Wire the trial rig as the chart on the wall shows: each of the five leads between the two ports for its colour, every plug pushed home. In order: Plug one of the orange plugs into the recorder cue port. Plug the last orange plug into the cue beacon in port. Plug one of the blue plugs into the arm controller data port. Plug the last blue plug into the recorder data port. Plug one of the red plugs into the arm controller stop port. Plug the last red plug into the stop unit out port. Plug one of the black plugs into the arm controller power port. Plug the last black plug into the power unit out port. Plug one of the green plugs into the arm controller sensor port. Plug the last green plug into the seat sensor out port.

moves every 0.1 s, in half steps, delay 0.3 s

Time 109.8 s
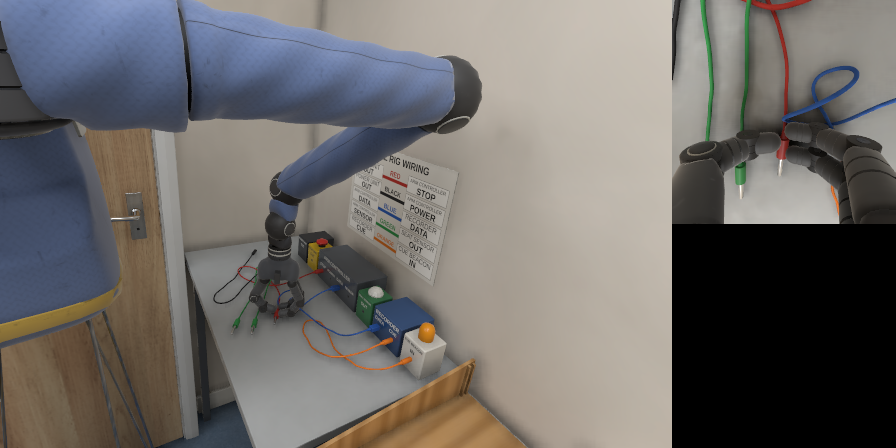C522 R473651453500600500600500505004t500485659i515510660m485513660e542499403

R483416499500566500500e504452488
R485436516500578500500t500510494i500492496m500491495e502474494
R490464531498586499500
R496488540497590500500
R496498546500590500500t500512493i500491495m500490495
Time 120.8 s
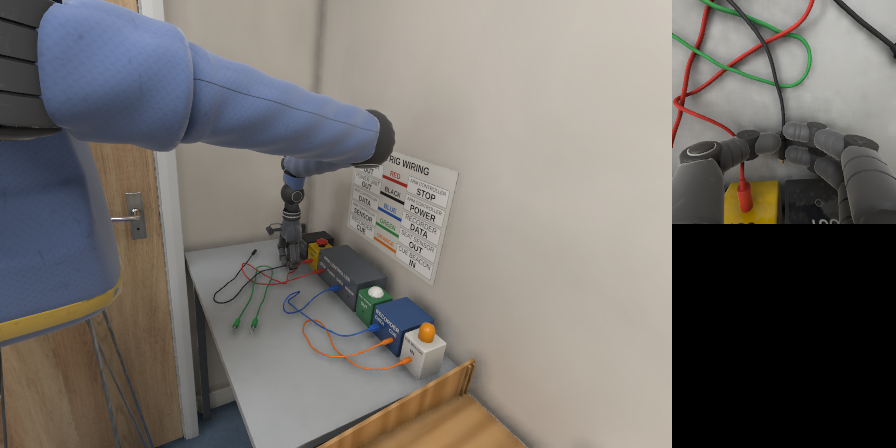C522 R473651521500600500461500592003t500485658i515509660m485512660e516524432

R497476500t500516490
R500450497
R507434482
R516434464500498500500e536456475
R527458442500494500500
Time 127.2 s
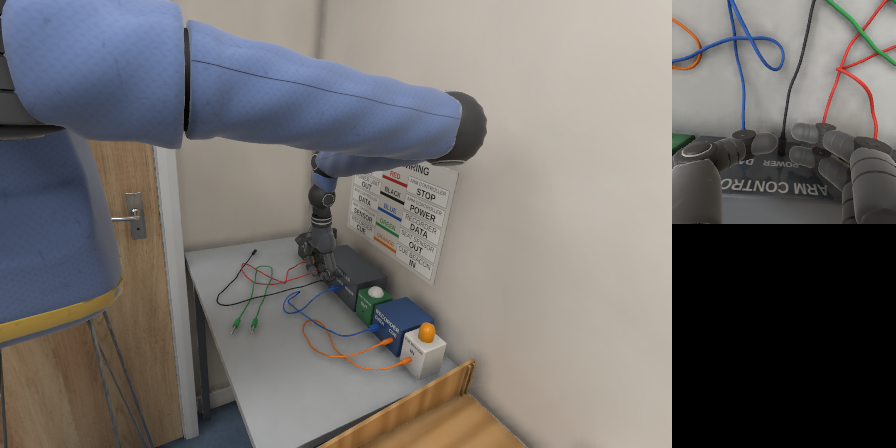C522 R498637486506600505448499585017t500479658i515519660m485519660e545511398

R423502569494468501500m500501500e445500581
R426500569496466502500i500501500m500501500e443502577
R428496570499466502500i500501500m500501500
R426500566499466502500t500499500i500501500m500501500
R426498569499466502500
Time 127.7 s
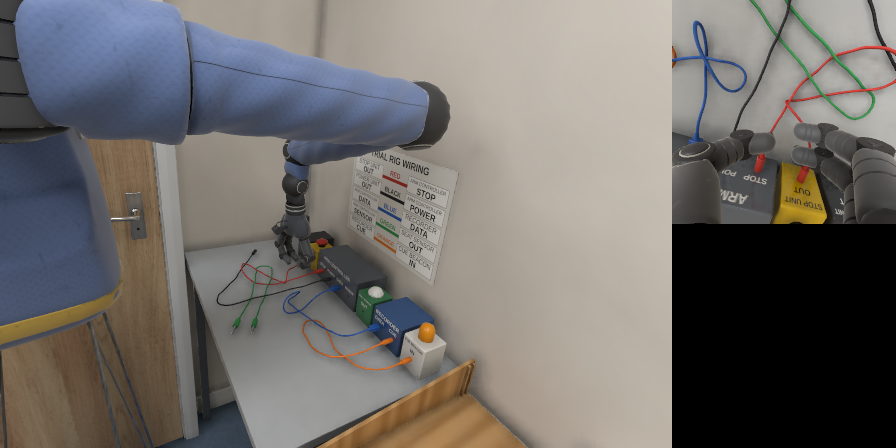C522 R475635502504600502424502565020t500478658i515520660m485520660e532509418

R426500569499468502500i500501500m500501500e430502567
R426500569499468502500e426494566
R426500569499466502500
R425502568499466502500
R427500567500468500500t500499501i500501500m500501500
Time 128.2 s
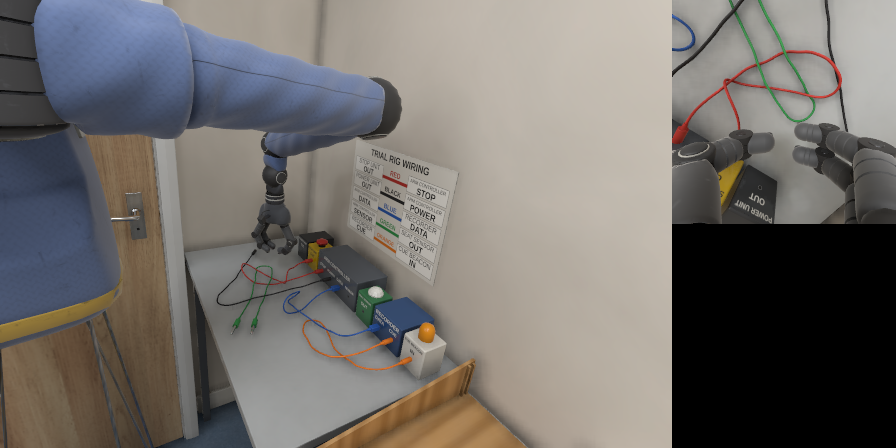C522 R457635519502600501409501541021t500478658i515521660m485521660e512508437

R429504566502468501500
R443514552500474503500
R469528526502486501500t500499500
R488528508
R497512500503498500500
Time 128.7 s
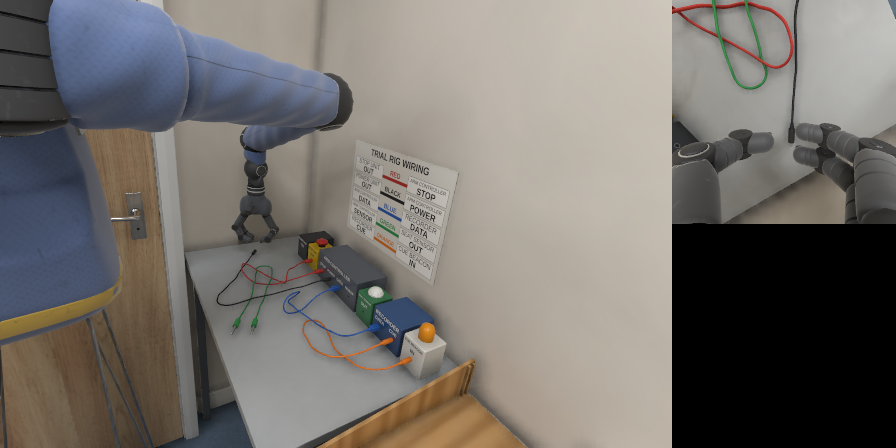C522 R438638537500600499401500512023t500477659i515522660m485522660e490510452

hold
hold
hold
hold
hold
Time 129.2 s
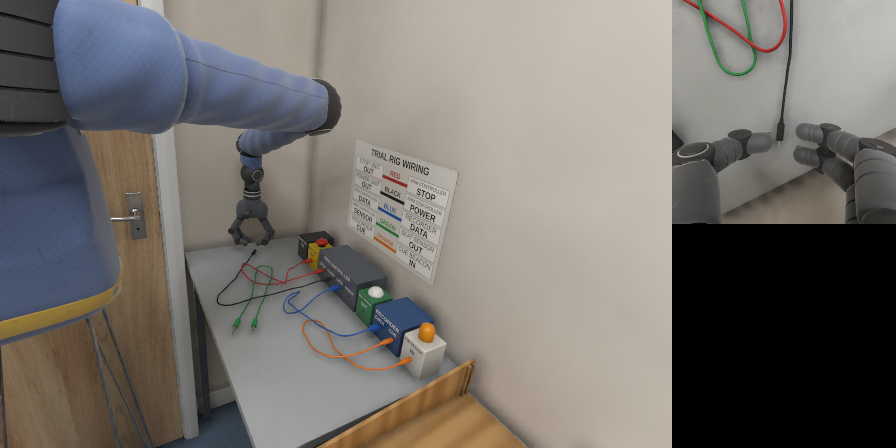C522 R437642538500600500400500509024t500476659i515522660m485522660e488512453

R501496496
hold
hold
hold
R502522494498496499500t500502499i500499499m500499499e492512504
R505544491498494499500t500504499i500497499m500497499e489526504
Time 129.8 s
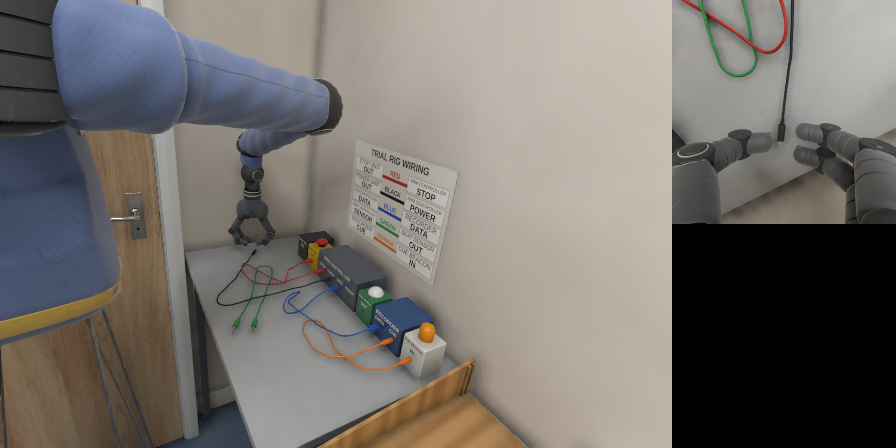C522 R437641538500600501400500509024t500476659i515522660m485522660e489512453

R503544493500496500500t500502499i500499499m500499499e490526502
R501530498500498500500t500503499i500497499m500497499e490518500
R498518496t500499501i500500501m500500501e494520501
Rt500499501e498508499
Ri500501501m500501501
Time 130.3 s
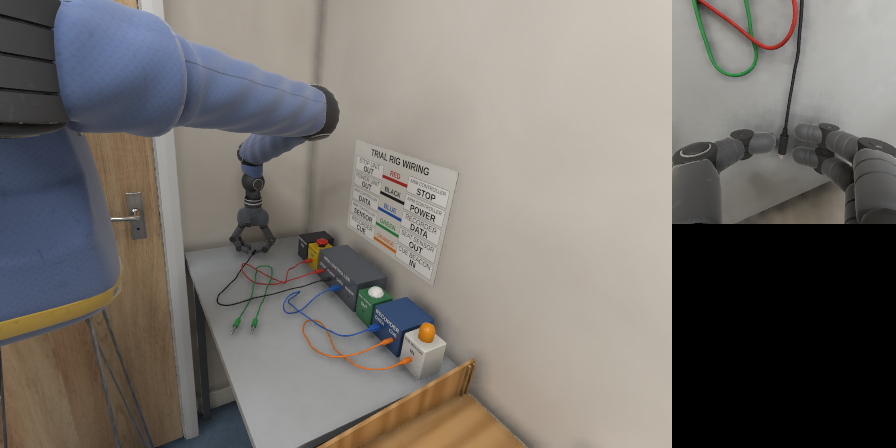C522 R438651537500600499400500506018t500479658i515520659m485520659e486516453

Rt500504500i500496500m500496500
Rt500505500i500495500m500495500
Rt500505500i500495500m500495500
Rt500503500i500495500m500495500
Rt500503500i500495500m500495500
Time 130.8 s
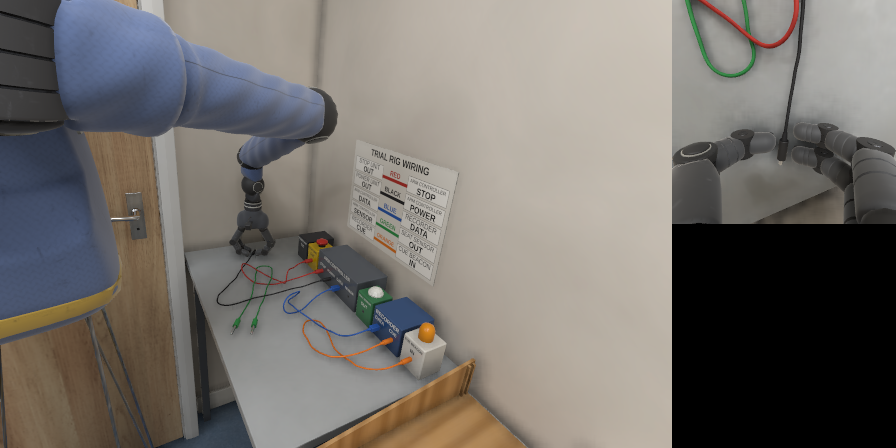C522 R438651537500600500400500506012t500482658i515517660m485517660e486517453

Rt500503500i500495500m500495500
Rt500504500i500495500m500495500
Rt500499500i500495500m500499500
Ri500494499m500500499
Ri500494499
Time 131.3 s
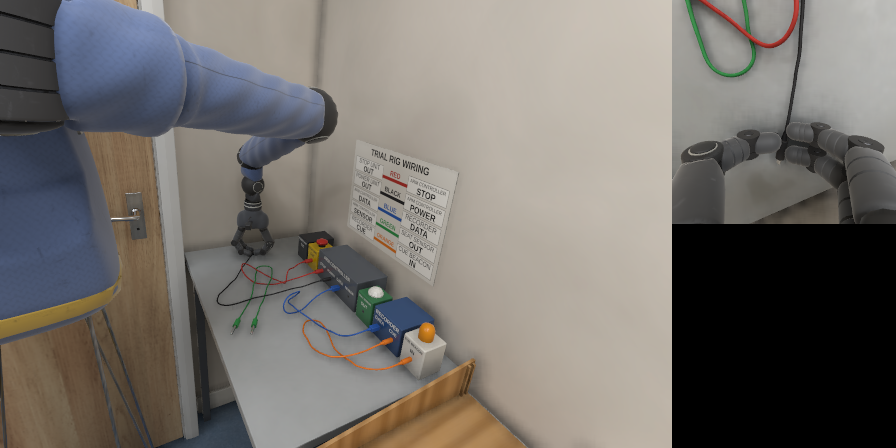C522 R438651537500600500400500506003t500485659i515511661m485511661e486517453

Ri500494499
Rt500507497i500496497m500495498
Rt500505498i500499498m500497499
Ri500499498
Rt500504498i500497498m500496499
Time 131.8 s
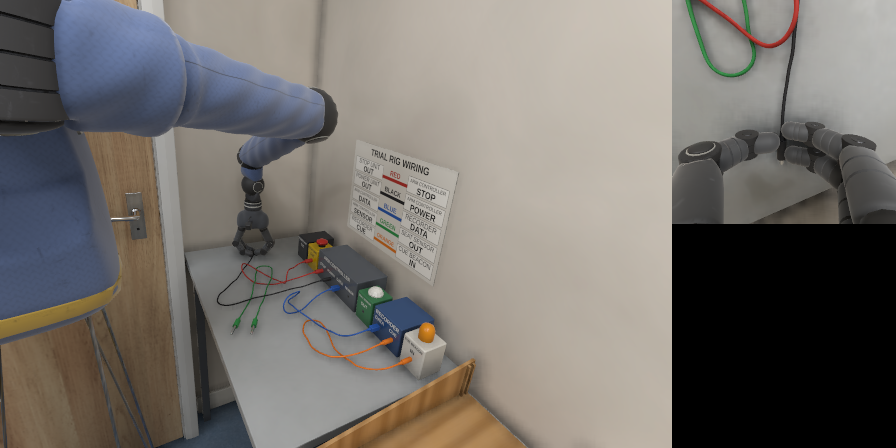C522 R438651537500600500400500506002t500485659i515507661m485511660e486517453

Rt500505498
Ri500496497m500495498
R498496499
R498480499t500506497i500495497
R501460498500502500500t500507496m500494497
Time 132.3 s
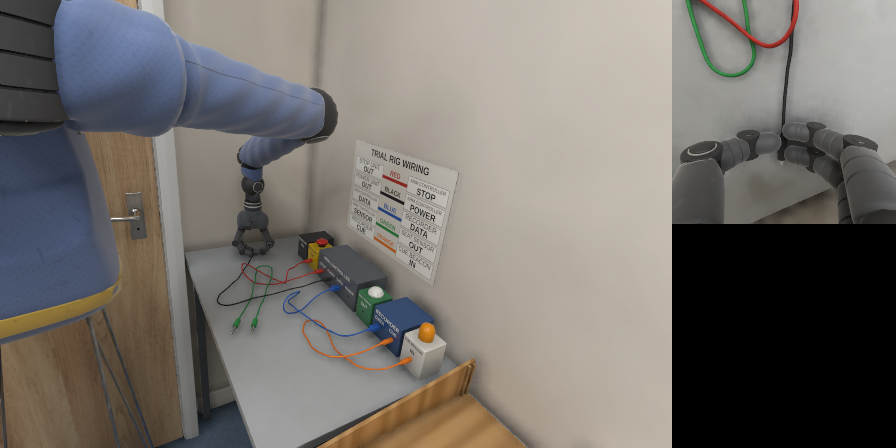C522 R438651537500600500400500506002t500485659i515508661m485512660e486517453

R511442493500512500500
R523438485500528500500t500508496i500494496m500493497
R539454477500546500500
R553480473500560500500t500509495i500493496m500492496
R558496470499568502500i500492496e554524462
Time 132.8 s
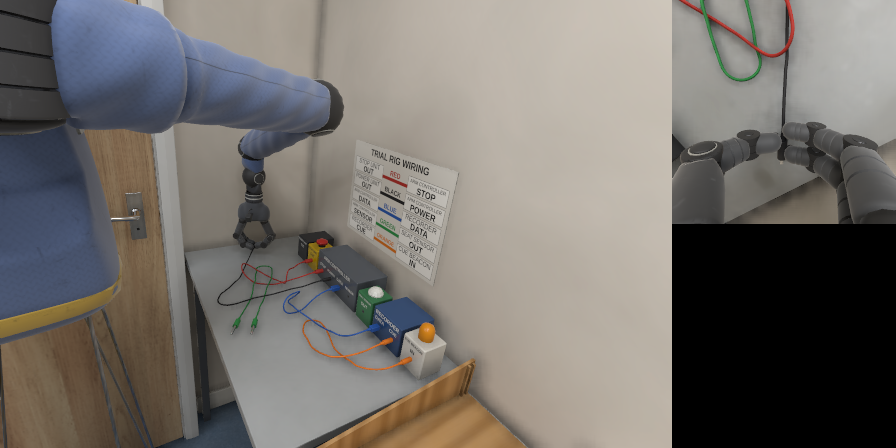C522 R440640536501600500401501516002t500485659i515508661m485512660e492511451

R558502473499570502500t500510494i500492495m500491495e549522465
R561506475500566500500e547530461
R565510480500562500500t500511494i500491495m500490495e539532467
R567516497500546500500
R561522511498528499500
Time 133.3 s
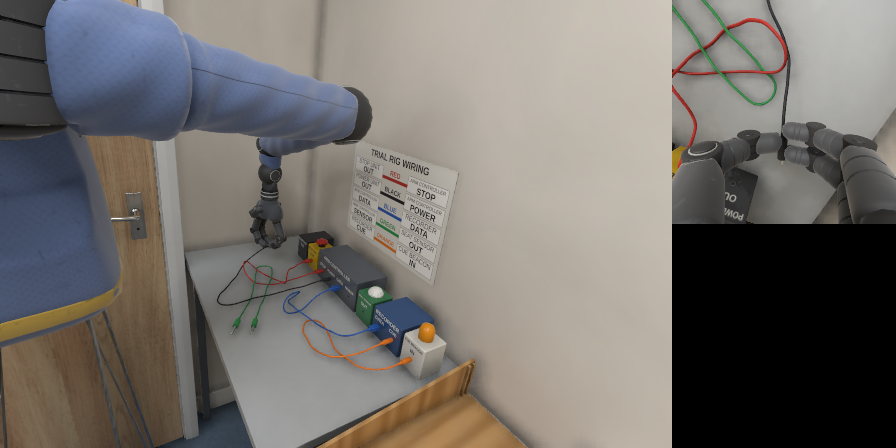C522 R459639528500600500434500575002t500486659i515507661m485512661e507517440

R546518517t500512493i500490494m500489494
R527512514500504500500
R511504509t500513492i500489493m500488494
hold
R500498500501498498500
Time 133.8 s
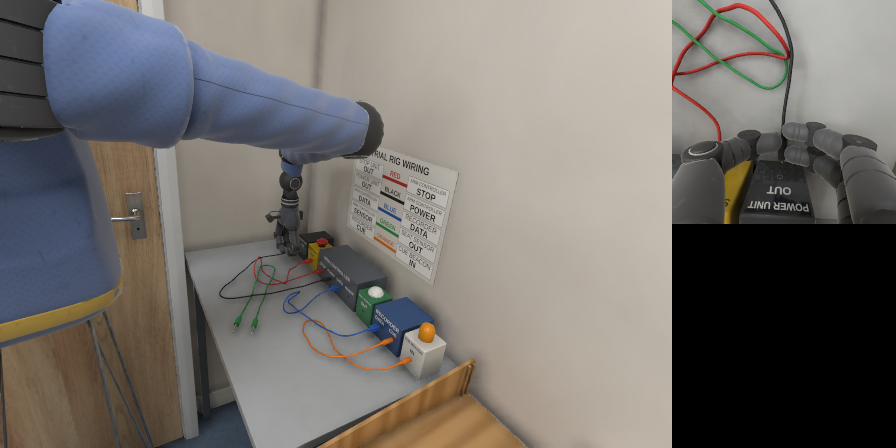C522 R471644531499600499450500586001t500486659i515507661m485512661e510521437

Rt500515491i500488492m500487493
hold
Rt500515490i500487492m500486492
hold
R496496499t500516489i500486491m500485491
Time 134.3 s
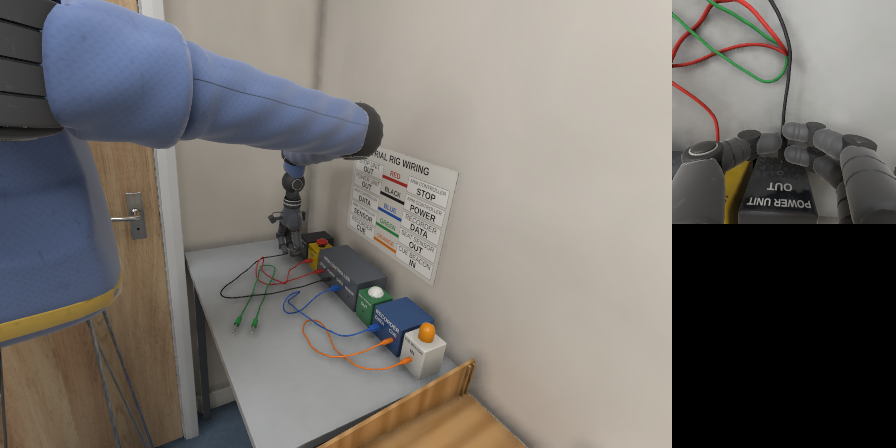C522 R472644531500600500449500586001t500486659i515507661m485512661e510521437

R494496501
hold
Rt500515490i500487492m500486492
Rt500512493i500490494m500488494
R498498499
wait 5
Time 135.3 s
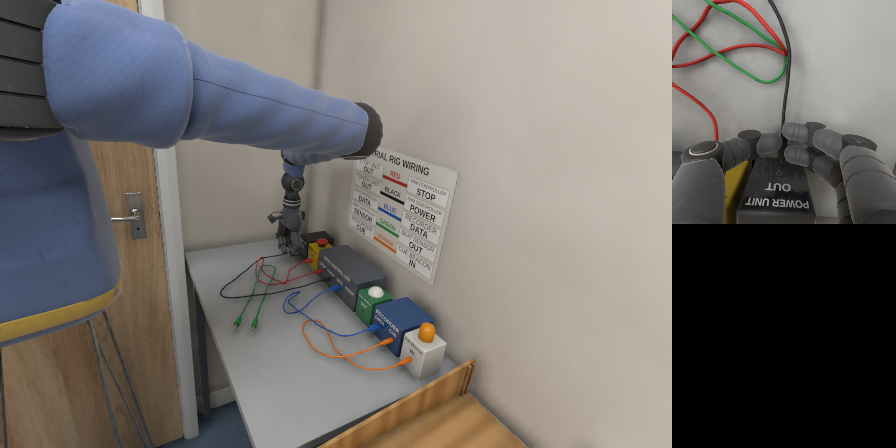C522 R472644531500600500449500586001t500486659i515507661m485511661e510521437

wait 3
R500498500500502500500
R506496502
R509496502500504500500
R509496502499504502500
R507496503
R506496505
R506498505e492494507
R507498503e492486509
